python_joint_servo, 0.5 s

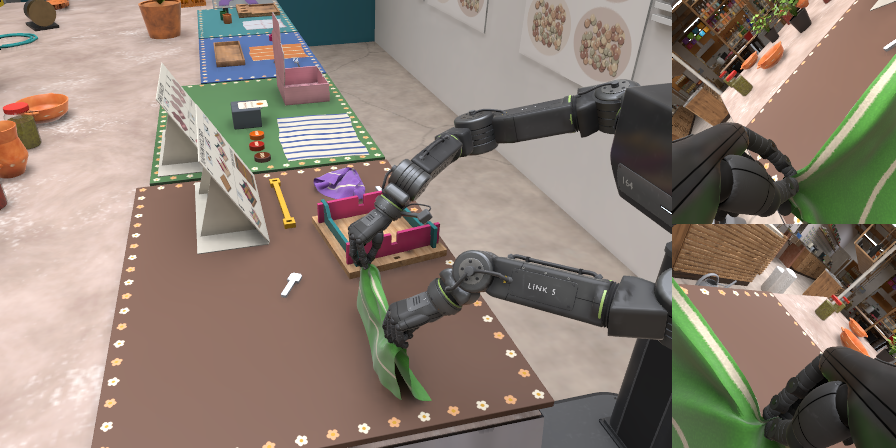R joints 69 34 -74 80 48 -52 37, 670 -132 141, 12 3 -99, 95 27 13, 0, tips 12 30 105, 20 38 104, 5 39 106, -8 36 47, -18 35 43. L joints 77 33 -87 80 49 -49 47, 667 113 140, 12 -3 -99, -96 25 -13, 0, tips 17 -44 101, 19 -55 105, 4 -31 100, -9 -36 47, -18 -35 43. Torso joints 738. Base. Camera 929 833 851, -17 -84 -52, -98 22 -2
right.servo_j([1.205, 0.591, -1.300, 1.398, 0.830, -0.910, 0.639])
right.gripper.move(0.000)
right.move_thumb(0.012, 0.030, 0.105)
right.move_index(0.020, 0.038, 0.104)
right.move_middle(0.005, 0.039, 0.106)
right.move_ring(-0.008, 0.036, 0.047)
right.move_little(-0.018, 0.035, 0.043)
left.servo_j([1.341, 0.569, -1.521, 1.405, 0.852, -0.858, 0.814])
left.gripper.move(0.000)
left.move_thumb(0.017, -0.044, 0.101)
left.move_index(0.019, -0.055, 0.105)
left.move_middle(0.004, -0.031, 0.100)
left.move_ring(-0.009, -0.036, 0.047)
left.move_little(-0.018, -0.035, 0.043)
torso.move(0.738)
base.move(0.000, 0.000, 0.000)

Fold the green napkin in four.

right.servo_j([1.189, 0.609, -1.323, 1.446, 0.790, -0.927, 0.707])
right.gripper.move(0.001)
right.move_thumb(0.015, 0.054, 0.094)
right.move_index(0.016, 0.028, 0.099)
right.move_middle(0.004, 0.028, 0.099)
right.move_ring(-0.009, 0.036, 0.047)
right.move_little(-0.018, 0.034, 0.043)
left.servo_j([1.316, 0.579, -1.518, 1.430, 0.837, -0.865, 0.814])
left.move_thumb(0.015, -0.056, 0.095)
left.move_index(0.019, -0.046, 0.102)
left.move_little(-0.018, -0.035, 0.042)
